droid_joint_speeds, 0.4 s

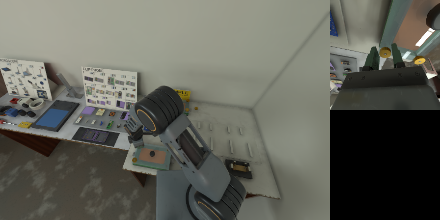R joints -45 43 109 0 28 -61, 359 304 860, -1 -1 -100, -96 -28 1, 33. Torso joints 560. Base. Camera 17 164 1583, 64 -2 -77, -4 -100 0

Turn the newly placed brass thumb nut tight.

[0.01, 0.00, 0.00, 0.02, 0.01, -0.05, 0.86, 0.000, 0.000, 0.000, 0.000]
